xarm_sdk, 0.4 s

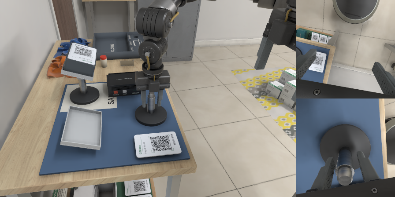R 511 -335 68, 0 0 -100, -100 4 0, 44. L 312 -53 323, 0 0 -100, 0 100 0, 110. Base. Camera 641 269 546, -15 -79 -60, -98 18 2
right.set_servo_cartesian([510.5, -335.3, 68.5, 180.0, -0.2, -92.0])
right.set_gripper_position(342)
left.set_servo_cartesian([312.3, -53.4, 322.8, 180.0, 0.0, -180.0])
left.set_gripper_position(850)
base.move(0.0, 0.0, 0.0)

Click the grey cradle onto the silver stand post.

right.set_servo_cartesian([511.0, -336.1, 77.9, 180.0, -0.2, -92.5])
right.set_gripper_position(388)
left.set_servo_cartesian([312.5, -53.7, 322.9, 180.0, 0.0, -180.0])
